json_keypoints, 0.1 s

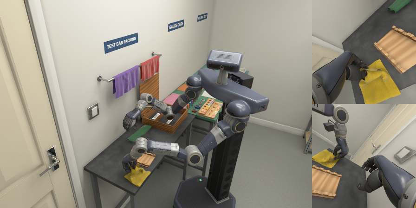R 553 -205 992, 32 19 -93, 80 47 38, 49, tips 15 15 125, 22 79 126, 4 79 125, -13 79 122, -28 82 110. L 622 -1 849, -9 12 -99, -57 81 15, 0, tips 14 -44 124, 22 -53 126, 3 -50 127, -13 -47 122, -27 -49 109. Base. Camera 901 944 1831, -36 -80 -48, -91 41 1
{"right": {"points": [514.3, -227.8, 1103.2, 525.5, -221.1, 979.0, 580.9, -188.2, 1005.2], "thumb": [14.7, 14.6, 124.5], "index": [21.5, 79.1, 125.8], "middle": [4.0, 79.0, 125.4], "ring": [-12.8, 79.4, 121.8], "little": [-27.7, 81.6, 109.6]}, "left": {"points": [632.9, -15.4, 967.2, 616.6, 7.2, 850.1, 628.1, -9.0, 847.1], "thumb": [14.1, -43.6, 123.7], "index": [22.1, -52.7, 126.4], "middle": [3.5, -49.9, 126.7], "ring": [-12.6, -47.0, 122.0], "little": [-27.3, -49.1, 109.4]}, "base": [0.0, 0.0, 0.000]}

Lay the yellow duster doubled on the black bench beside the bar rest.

{"right": {"points": [514.4, -227.7, 1103.2, 525.6, -221.0, 979.0, 581.0, -188.2, 1005.1], "thumb": [14.8, 14.3, 124.5], "index": [21.5, 79.3, 125.8], "middle": [4.0, 78.6, 125.3], "ring": [-12.7, 79.0, 121.9], "little": [-27.7, 81.8, 109.6]}, "left": {"points": [636.9, -20.7, 959.6, 618.9, 5.2, 843.4, 630.3, -10.8, 839.8], "thumb": [20.0, -79.3, 102.7], "index": [18.2, -27.6, 114.1], "middle": [5.5, -36.2, 119.2], "ring": [-12.6, -46.9, 122.0], "little": [-27.4, -49.8, 109.4]}}
